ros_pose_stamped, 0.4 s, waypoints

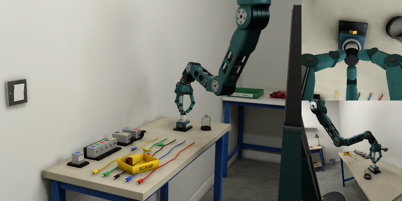R 454 -335 103, 0 -1 -100, -86 51 0, 25, tips 0 -20 152, 18 10 151, -18 10 153. Base. Camera -100 1541 519, 36 -91 -18, -93 -37 0
pose: {position: {x: 0.4535, y: -0.3351, z: 0.1031}, orientation: {x: 0.497, y: -0.868, z: 0.003, w: 0.001}}
gripper: {position: 0.0245}
thumb: {thumb_x: 0.0000, thumb_y: -0.0202, thumb_z: 0.1517}
index: {index_x: 0.0178, index_y: 0.0103, index_z: 0.1515}
middle: {middle_x: -0.0181, middle_y: 0.0105, middle_z: 0.1528}
base: {forward: 0.0000, left: 0.0000, turn_left: 0.000}

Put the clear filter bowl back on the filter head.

pose: {position: {x: 0.4265, y: -0.3438, z: 0.1239}, orientation: {x: 0.607, y: -0.795, z: 0.002, w: 0.001}}
gripper: {position: 0.0593}
thumb: {thumb_x: 0.0000, thumb_y: -0.0395, thumb_z: 0.1523}
index: {index_x: 0.0340, index_y: 0.0199, index_z: 0.1521}
middle: {middle_x: -0.0340, middle_y: 0.0199, middle_z: 0.1523}
